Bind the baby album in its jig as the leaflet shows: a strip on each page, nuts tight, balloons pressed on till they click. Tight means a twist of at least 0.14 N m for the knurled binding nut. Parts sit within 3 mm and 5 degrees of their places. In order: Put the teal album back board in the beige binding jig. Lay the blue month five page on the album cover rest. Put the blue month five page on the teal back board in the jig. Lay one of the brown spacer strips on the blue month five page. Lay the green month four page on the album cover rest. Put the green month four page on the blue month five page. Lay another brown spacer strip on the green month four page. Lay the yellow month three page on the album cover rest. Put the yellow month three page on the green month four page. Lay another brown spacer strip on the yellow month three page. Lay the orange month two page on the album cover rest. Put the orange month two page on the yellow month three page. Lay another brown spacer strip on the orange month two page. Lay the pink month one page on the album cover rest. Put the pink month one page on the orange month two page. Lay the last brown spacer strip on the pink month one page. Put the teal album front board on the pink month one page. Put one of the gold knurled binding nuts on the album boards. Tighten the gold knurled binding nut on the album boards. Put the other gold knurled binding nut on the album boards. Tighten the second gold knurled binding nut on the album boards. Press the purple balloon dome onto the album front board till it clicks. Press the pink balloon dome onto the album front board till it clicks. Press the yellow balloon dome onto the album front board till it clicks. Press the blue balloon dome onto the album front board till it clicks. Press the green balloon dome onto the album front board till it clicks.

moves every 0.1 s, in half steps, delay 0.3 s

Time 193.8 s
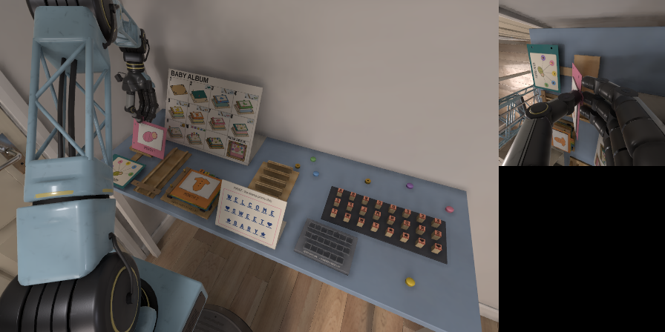C546 R384649466485593467540536584000t500488675i530508678m500508679r470507678e419537386

R499546522491502505500
R502552514
R506554517
R509546519
R510540517
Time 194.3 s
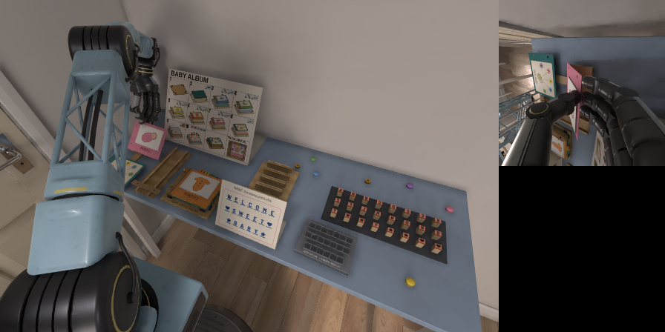C546 R381660474480588457538547580000t500488675i530508678m500508679r470507678e418561396

R507528511t500506497m500490495
Ri500498499m500490495r500497499
hold
Ri500497499m500490495r500496498
Rt500506498m500492496r500497498
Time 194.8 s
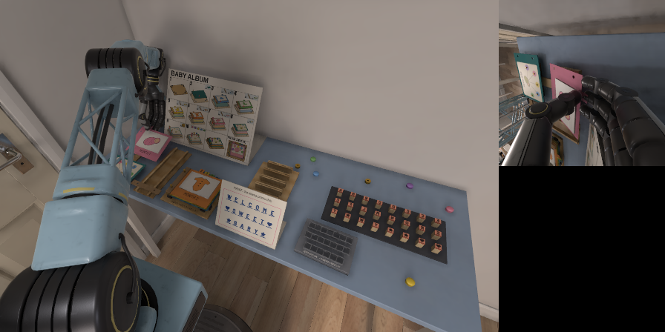C546 R383668477479588457538548579002t500487675i530508678m500513681r470506678e418571399

R502500502t500502499i500499499m500496498r500499499
R503496505505500497500t500499500i500501500m500499500r500501500
R503496505m500501500
R503494505504500499500t500499500i500501500r500502501
R503494506504500499500t500499500i500502500m500501499
R503492506506500497500t500497500i500503500m500502499r500503500
R498478498511500495500t500493500i500507500m500506498r500508500
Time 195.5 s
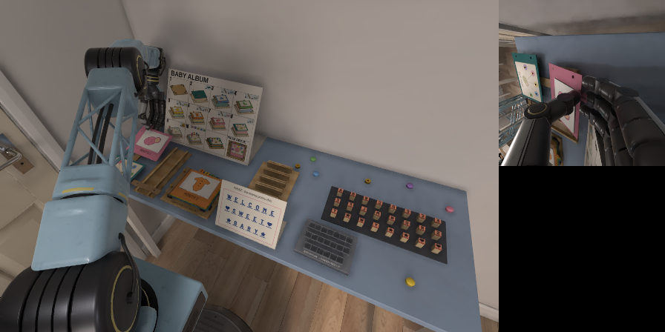C546 R383668478480589458538546580004t500486675i530509678m500514681r470507678e418570399

R494458487515500494500t500488501i500510501m500511498r500513500
R493444479521490493500t500487501i500512501m500510498r500514500
R491446475525476493500t500487501i500513501m500509499r500514500
R492460473525456497500t500488500i500512500m500508499r500513500
R498482473520432501500t500488500i500512500m500509500r500512500
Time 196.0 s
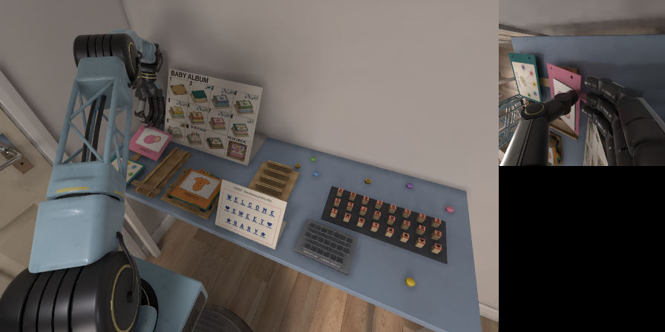C546 R383661477483593467539537584020t500478675i530517678m500522679r470516678e416553393

R499502476518416504500t500487500i500512500m500510500r500512500
R498508473517408506500t500487500i500512500m500511500r500512500
R500508472517406506500t500487500i500512500m500512500r500512500
R500506472518406504500t500487500i500512500m500512500r500511500
R502508474517406506500t500488500i500512500m500512500r500511500
